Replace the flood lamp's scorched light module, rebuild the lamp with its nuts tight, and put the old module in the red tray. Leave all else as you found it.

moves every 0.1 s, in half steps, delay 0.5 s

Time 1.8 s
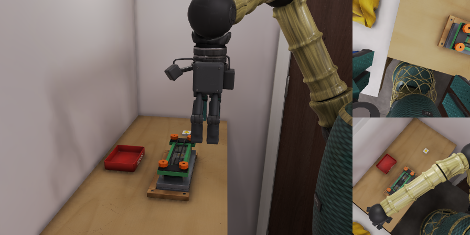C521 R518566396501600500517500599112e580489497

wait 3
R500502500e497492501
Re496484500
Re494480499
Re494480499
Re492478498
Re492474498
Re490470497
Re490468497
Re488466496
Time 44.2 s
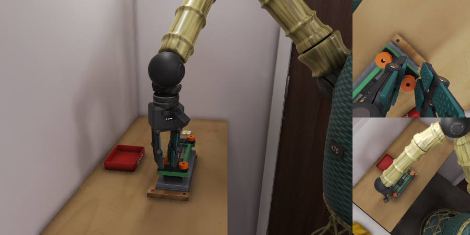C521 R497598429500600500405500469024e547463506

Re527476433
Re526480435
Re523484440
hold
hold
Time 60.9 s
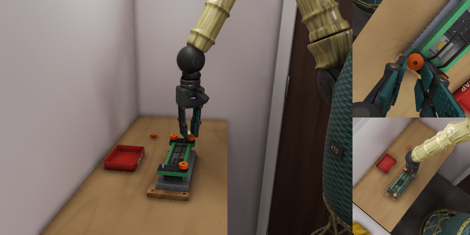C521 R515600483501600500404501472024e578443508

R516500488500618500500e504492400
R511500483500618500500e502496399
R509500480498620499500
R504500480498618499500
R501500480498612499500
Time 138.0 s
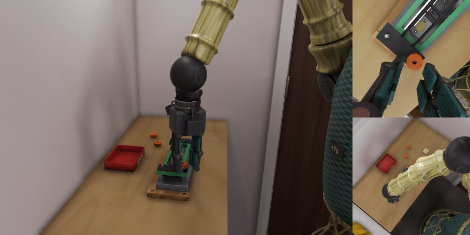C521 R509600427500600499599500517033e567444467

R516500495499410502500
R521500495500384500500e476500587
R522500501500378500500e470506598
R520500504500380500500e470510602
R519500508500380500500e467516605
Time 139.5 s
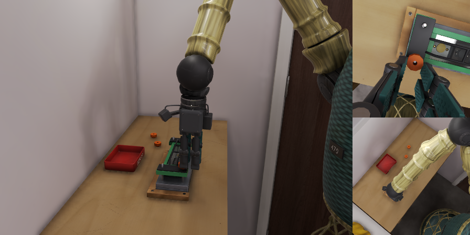C521 R513600431499600500511500599025e557453499

R501498498500508500507
R500500491500550500500
R500500484498594499500e527462417
R496498478498616499500e532462402
R493498480498620499500e533466395
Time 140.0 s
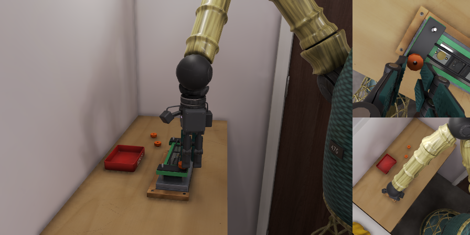C521 R513600432500600500492500600025e556455504

R487500486500618500500e532474397
R483500489500618500500e531480401
R481500492498620499500
R480498496498618499500
R478500502498618499500e528496410
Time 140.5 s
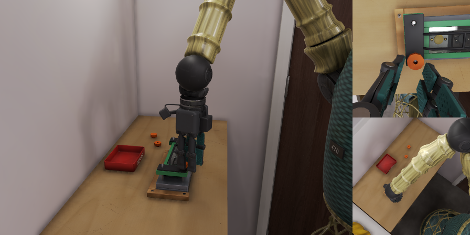C521 R513600428500600499558501581032e560449489

R481500506500612500500e525500420
R488500505500578500500
R495498502500532500491
R505500498500466500500
R516500495502410501500
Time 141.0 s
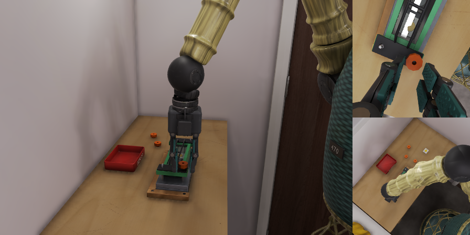C521 R508600427500600499599500484032e568444462

R522500496500382500500e474500586
R522500501500380500500e468506601
R522500505500380500497e466510606
R520500509500380500497e466518606
R516500513501380498497e464524610
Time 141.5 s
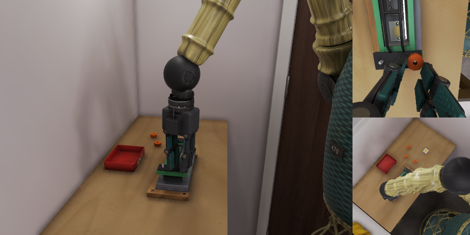C521 R506600427500600500591500459025e571444453

R515500515501380498500e462532613
R511500517501380498500e462540618
R507500517501388498500e464546610
R502498513501422498500e474536579
R502498505501468498507
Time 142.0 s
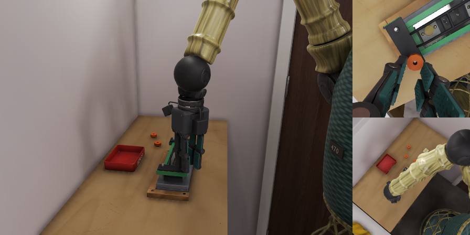C521 R512600428499600500577501564025e564445476

R499500493498536499500
R498500483498592499500e526464421
R496498478500616500500e532460397
R491498479501618498500e534464394
R485500485498620499500e534470394
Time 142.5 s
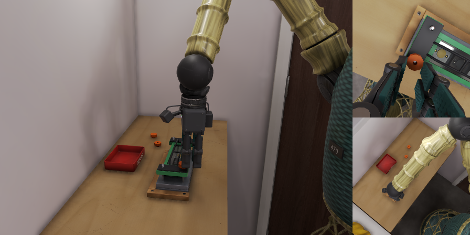C521 R514600432500600500496500600025e556455503

R483500489498618499500e531478401
R481500492498620499500e529484404
R480500496500618500500e529490409
R478500502500618500500e528496410
R481498506500610500500e525498420
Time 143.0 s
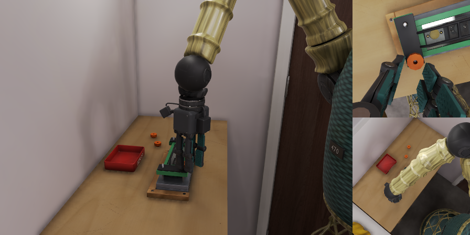C521 R512600428500600500574500567032e562447484

R488498505500578500500
R496500503500532500491
R507502499500466500500
R516500495499410502500
R520500497500384500496e475502589
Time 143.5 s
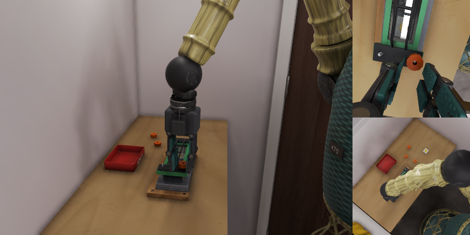C521 R506600427500600500589500454032e570444454

R522500501500378500500e469508599
R520500504500378500500e468512603
R520500509500380500500e467518605
R517500511501380498500e464526610
R515500515501382498500e462532613
